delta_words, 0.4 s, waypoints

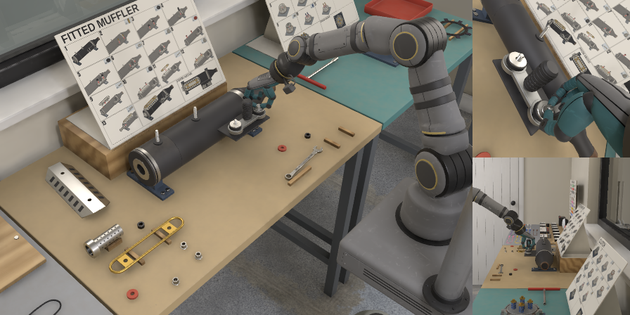R 59 894 1227, 0 100 0, -93 0 36, 1, tips 13 29 90, 15 49 92, 6 37 57. Base. Camera 1828, 0 66 75, 100 0 0

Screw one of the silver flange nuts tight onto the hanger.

R right 1 down 1 near 1 cw 18 close 1t505521486i505479484m500501496 B500500500
